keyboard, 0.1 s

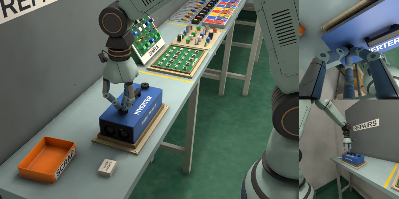R -76 501 744, 0 100 0, 99 0 15, 4, tips 0 -10 146, 8 5 147, -9 5 147. Base. Camera 613, 0 54 84, 100 0 0

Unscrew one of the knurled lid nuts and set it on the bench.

> f3 q3
